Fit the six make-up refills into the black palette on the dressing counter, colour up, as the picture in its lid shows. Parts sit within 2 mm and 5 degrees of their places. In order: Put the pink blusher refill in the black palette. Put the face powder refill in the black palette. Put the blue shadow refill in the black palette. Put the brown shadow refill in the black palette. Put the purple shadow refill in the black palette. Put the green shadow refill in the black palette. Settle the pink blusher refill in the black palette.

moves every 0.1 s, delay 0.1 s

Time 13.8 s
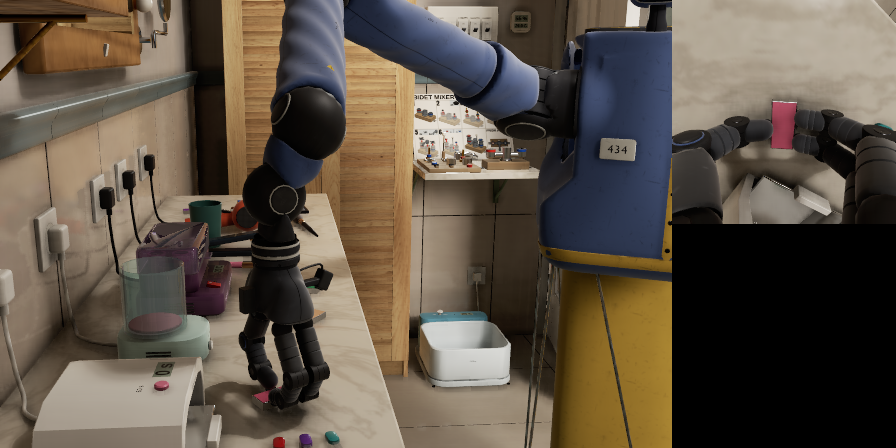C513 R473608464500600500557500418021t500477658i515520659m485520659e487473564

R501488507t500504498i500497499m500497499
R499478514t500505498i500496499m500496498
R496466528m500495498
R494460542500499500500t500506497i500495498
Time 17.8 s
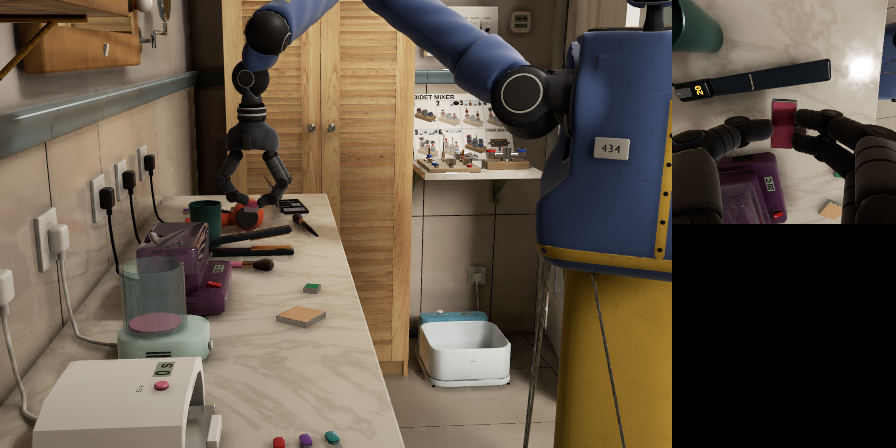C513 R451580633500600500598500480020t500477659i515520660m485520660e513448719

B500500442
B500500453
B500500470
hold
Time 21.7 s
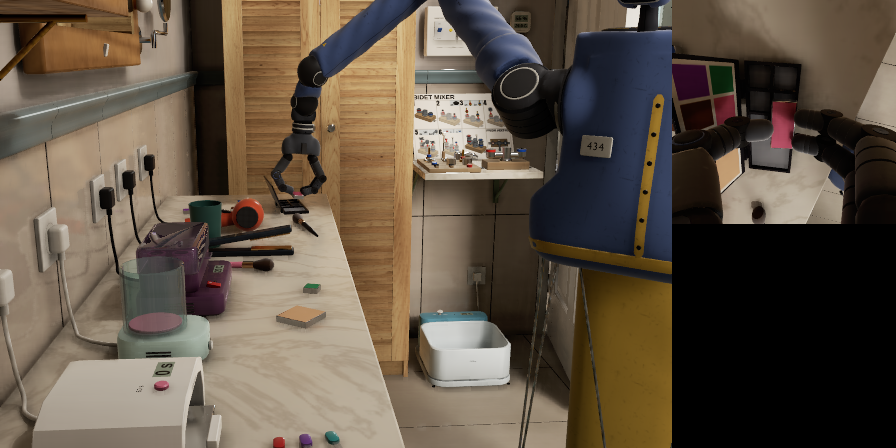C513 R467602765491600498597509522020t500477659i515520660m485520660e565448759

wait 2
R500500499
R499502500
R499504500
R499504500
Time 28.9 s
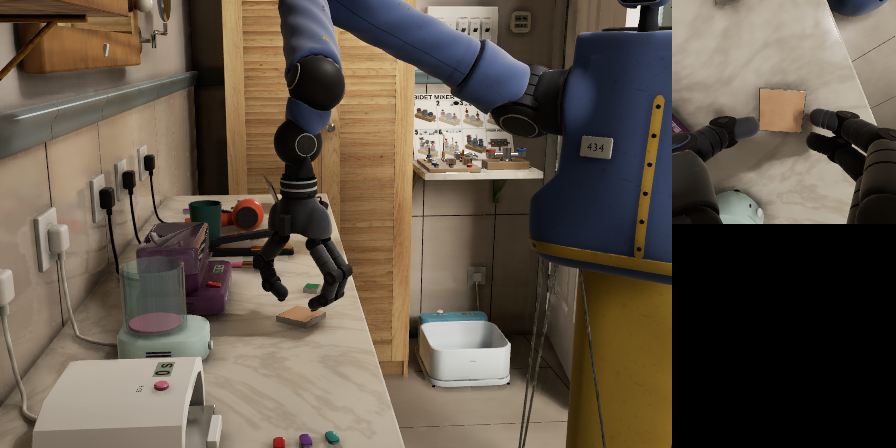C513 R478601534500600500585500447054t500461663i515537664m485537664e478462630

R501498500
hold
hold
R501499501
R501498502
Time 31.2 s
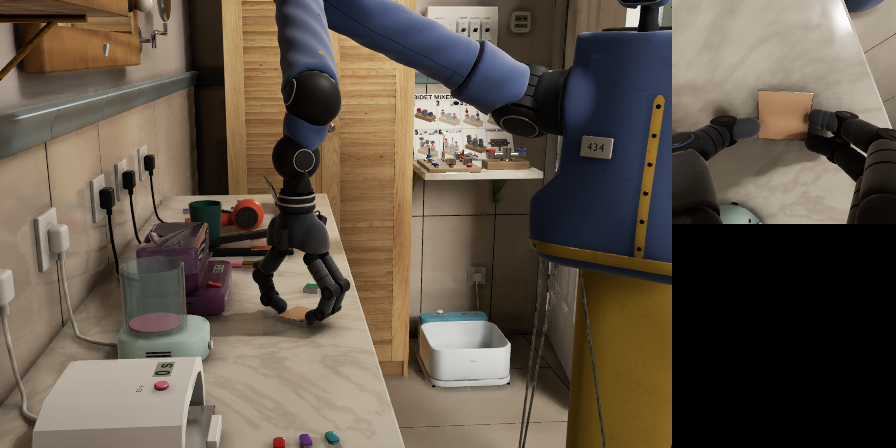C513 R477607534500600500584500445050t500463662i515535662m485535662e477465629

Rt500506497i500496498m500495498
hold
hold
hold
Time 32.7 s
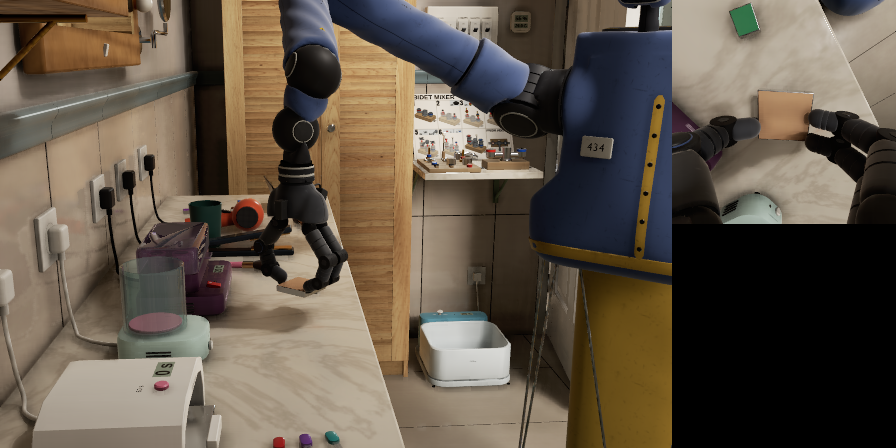C513 R476593548500600499580500440050t500463661i515535662m485535662e478459652

R497474561501507500500
R497480563501507500500
R497486566502507500500e504520569
R497491566502507500500
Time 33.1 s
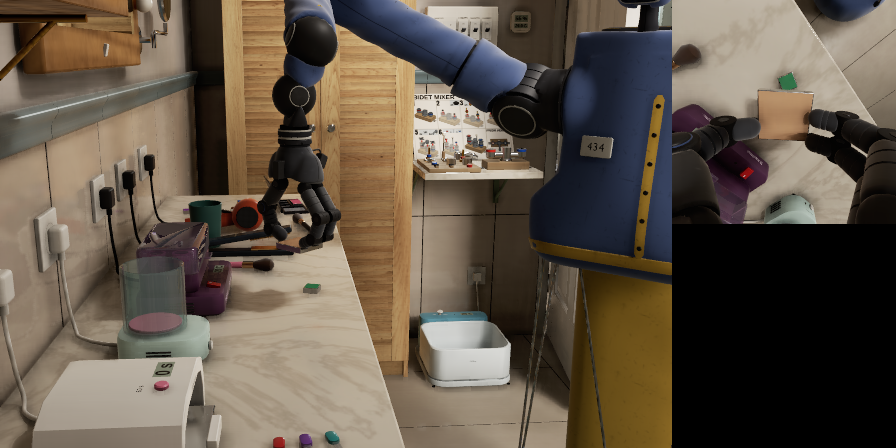C513 R474583574499600498574499432050t500463661i515535662m485535662e481463682

R497495563502507500500
R497497560502507500500
R498498549502506500500
R499499535502504500500
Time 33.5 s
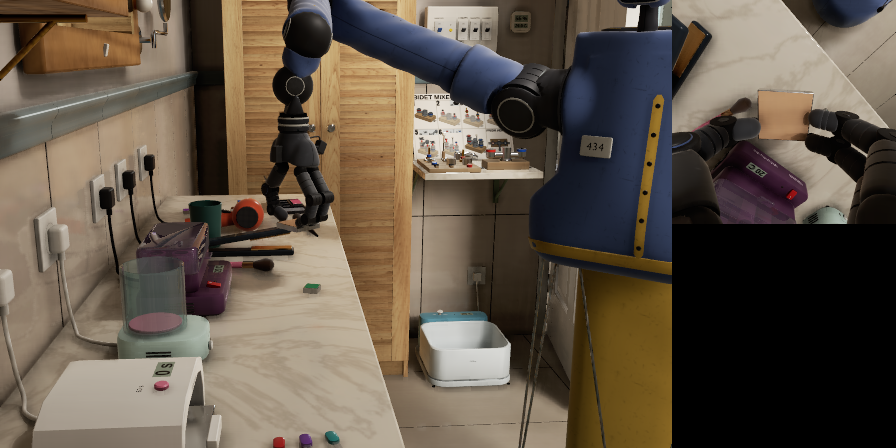C513 R473582600500600498567499425050t500463661i515535662m485535662e484478708

R499499526502503500500
R500499524502502500500e506515521
R500499525501502500500e510508521
R500498525501503501500e513501521
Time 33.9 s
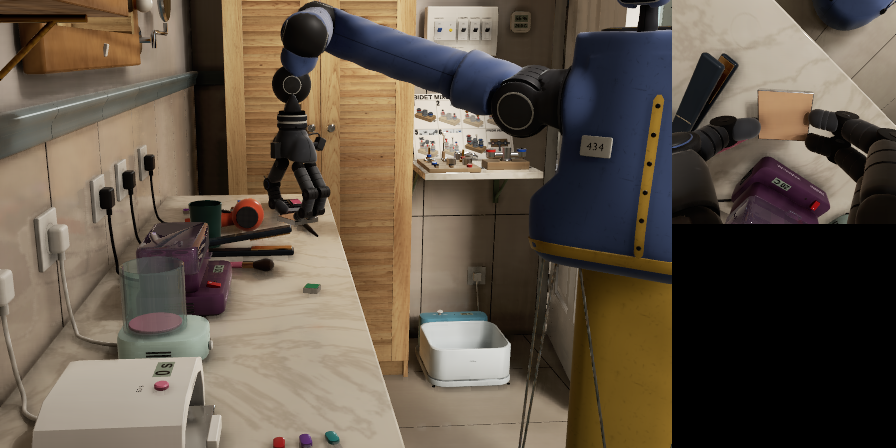C513 R472582611500600499564499423050t500463661i515535662m485535662e487485719

R500498524501503501500e513499520
R499498524501503500500e513500519
R499498523501503500500e514498519
R500498523e516494518
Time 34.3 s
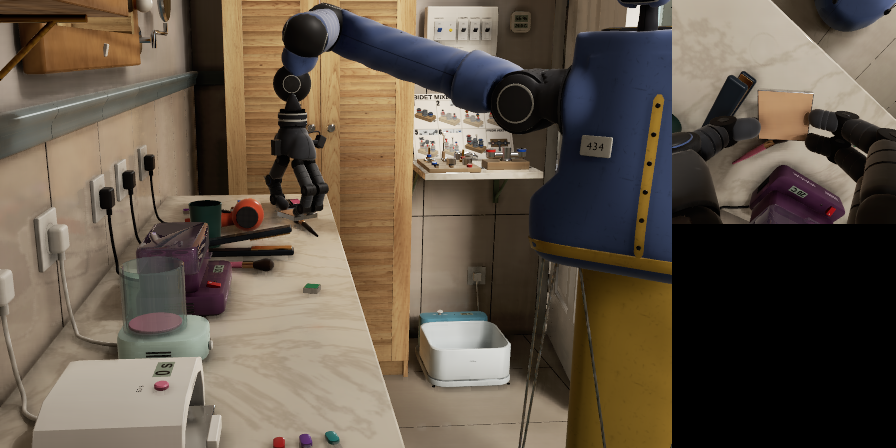C513 R471582621500600499560499420050t500463661i515535662m485535662e493484727

R500497523501502500500e518487517
R500498526501503500500e524476518
R499498533501504500500e533462517
R499498539500504500500e539460519
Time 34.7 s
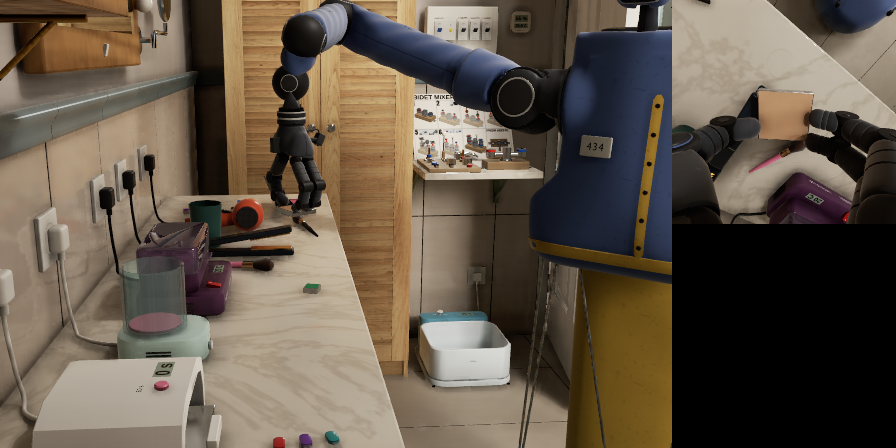C513 R471583631500600500557500418050t500463661i515535662m485535662e503474734

R499497543500505500500e539471523
R498497548500505501500e540481527
R497498555500506501500e543484528
R497498561500506500500e546483527
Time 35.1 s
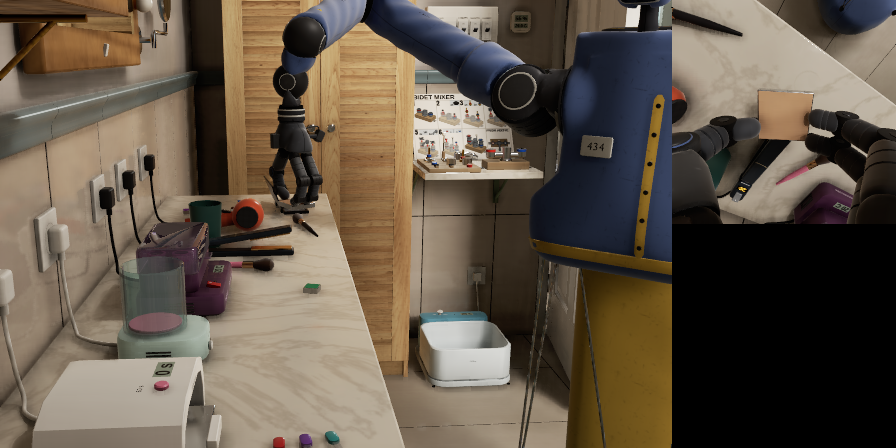C513 R470582650500600500552500414050t500463661i515535662m485535662e521463744

R498498564500507500500
R498497566501507500500
R498497567501507501500
R497498566501507501500
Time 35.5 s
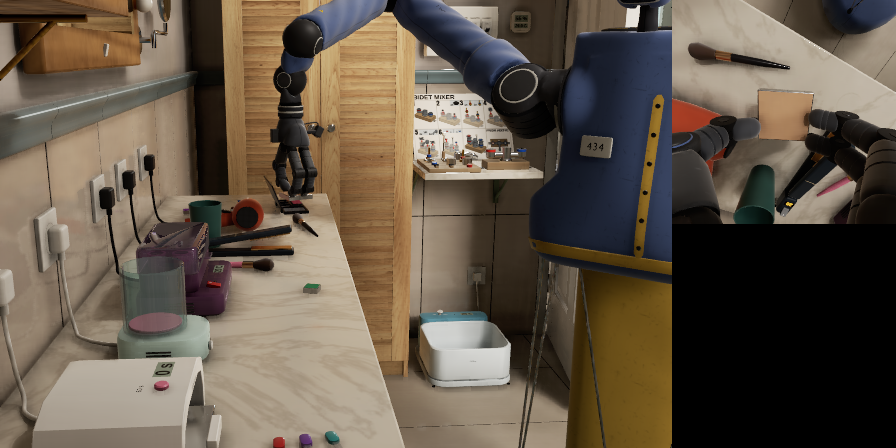C513 R468582677500600500543499410050t500463661i515535662m485535662e541456754

R497498566501507500500
R497500566501507500500
R497502566501507500500
R497507565501508501500
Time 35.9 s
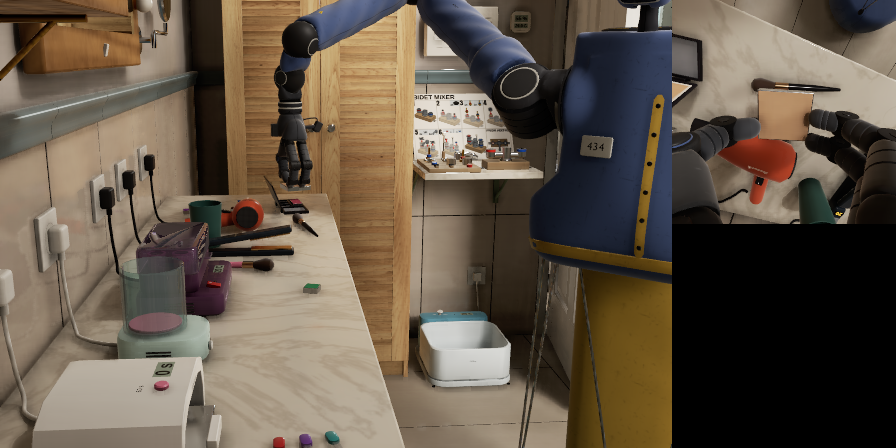C513 R466583705500600499534499406050t500463661i515535662m485535662e555453759

R497512564501508501500
R497520560501506500500
R497526556501505500500
R497529547501504501500e499523514
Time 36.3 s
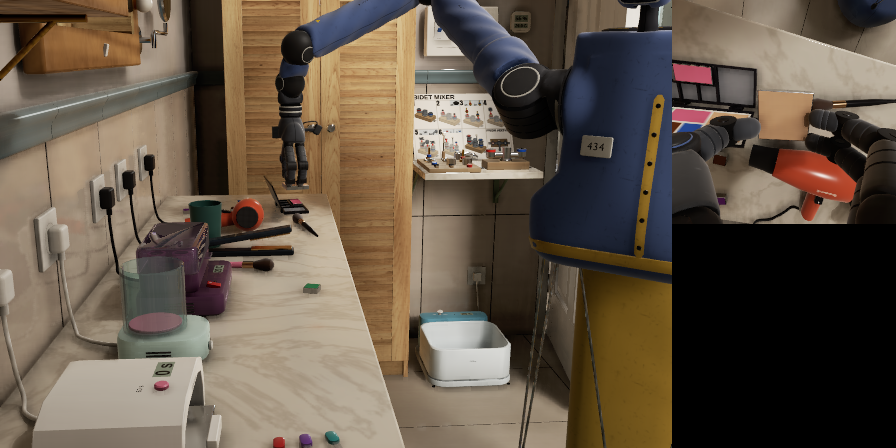C513 R465590732501600499524499403050t500463661i515535662m485535662e561456762

R498527538e497525514
R499522525
R499517515
R500510506
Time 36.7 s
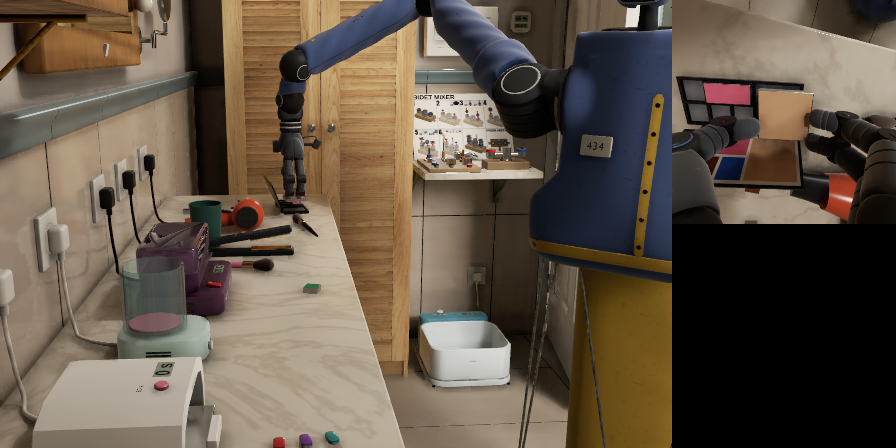C513 R464601747500600499521499402050t500463661i515535662m485535662e561462767

hold
hold
hold
hold
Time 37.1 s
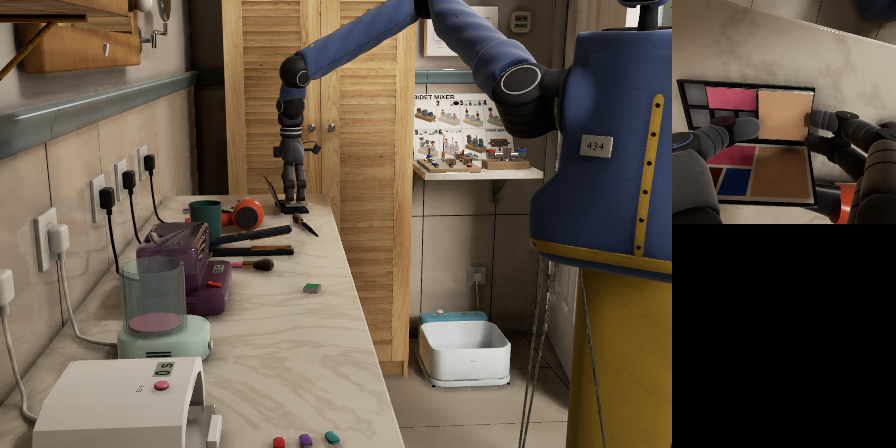C513 R464603748500600500521500402050t500463661i515535662m485535662e561463767

hold
R500499498
hold
R500499498
hold
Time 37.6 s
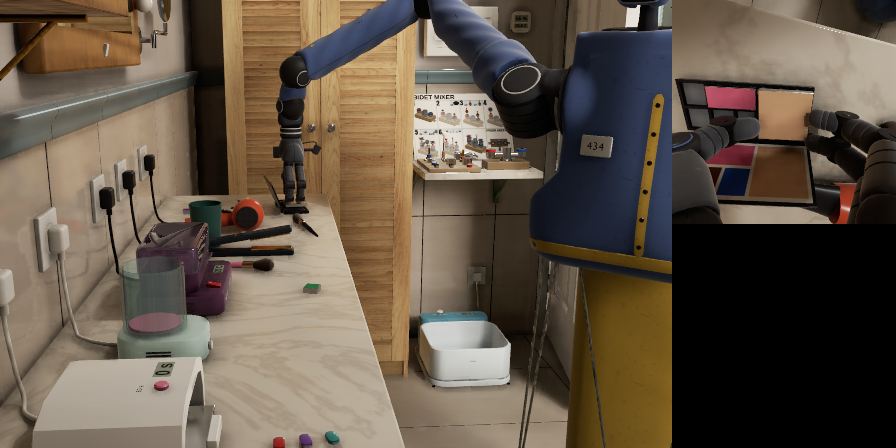C513 R464603747500600500521500402050t500463661i515535662m485535662e560463767

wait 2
R500500499
R500502498
R499504498
R500504499
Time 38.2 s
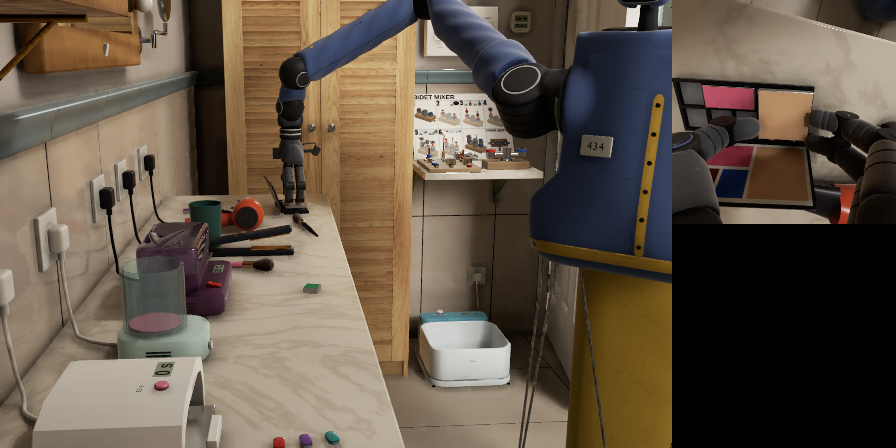C513 R463605747500600500521500402050t500463661i515535662m485535662e559464767

R500504499
R501503499
R501503499
hold
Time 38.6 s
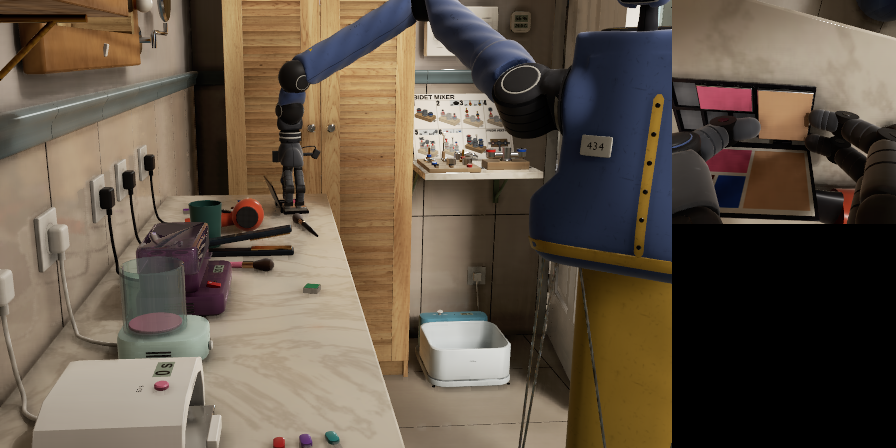C513 R463607747500600500521500402050t500463661i515535662m485535662e559465767

hold
hold
Rt500505499i500497500m500497499
R501497499t500501500i500499500m500499500
R500495499t500499501i500501502m500501502
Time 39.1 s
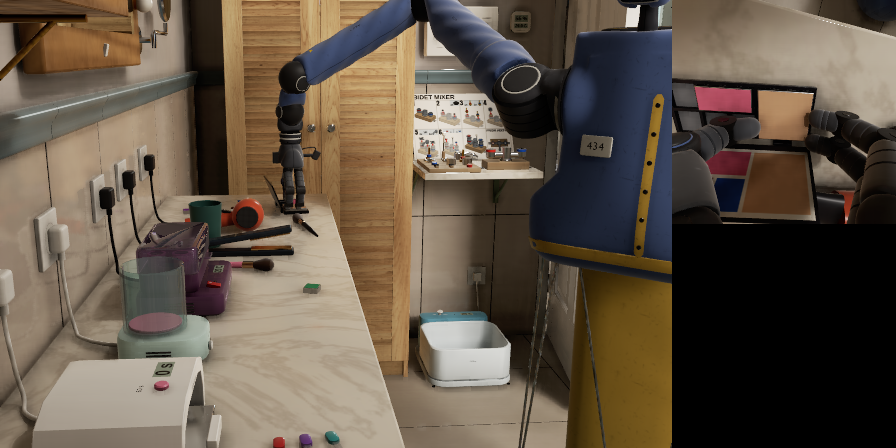C513 R463607747499600500521500402050t500462661i515535662m485535662e559465767

R500494499t500498502i500502503m500502503
Ri500502502
Rt500500501
hold
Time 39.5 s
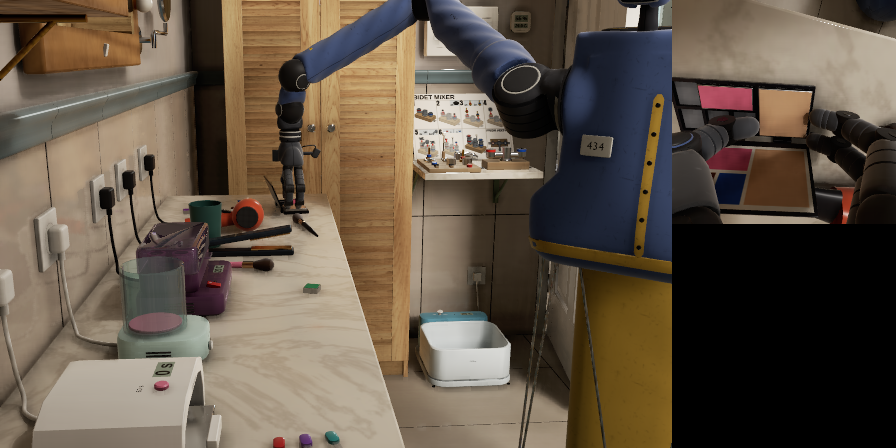C513 R463606747499600500521500402053t500461663i515537664m485537665e559464767

hold
R498489495
R494477490t500503497i500496496m500496496
R489465486t500511496i500489496m500489496
R484459484t500502498i500499500m500499500
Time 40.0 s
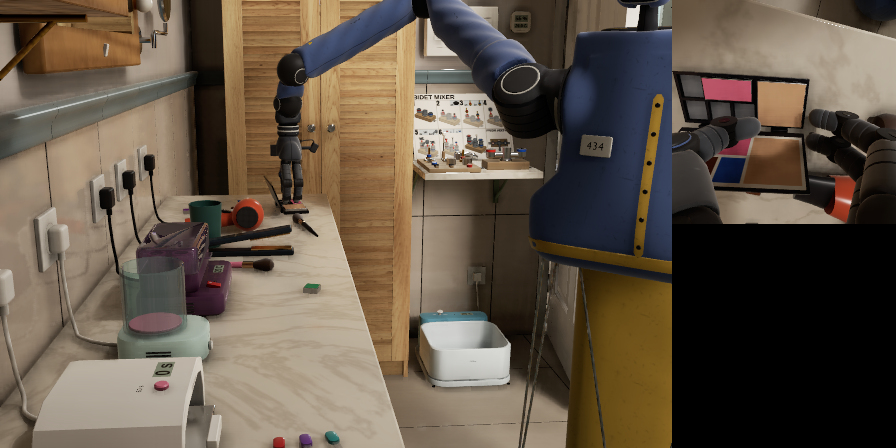C513 R461598744499600500521500402044t500466661i515533661m485533662e559461765

R475460491500499499500t500498499i500500499m500500499e482493489
R467468501t500504499i500495499m500495499
R460482515t500498502i500495497m500495497
R459493525t500498501i500496499m500496499
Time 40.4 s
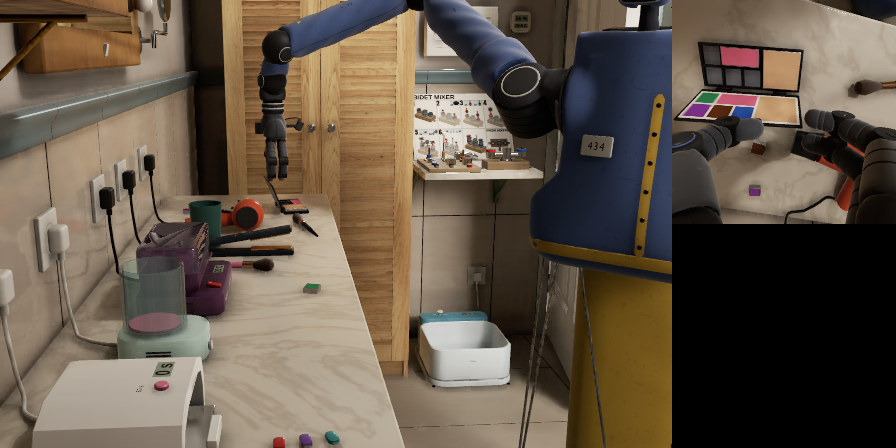C513 R448585744500600500522500403038t500468660i515528660m485529661e551458760

R462504531t500501499
R466511535t500506497i500498500m500498500
R473519537t500501498
R480525537501499502500t500501499i500500501m500499500
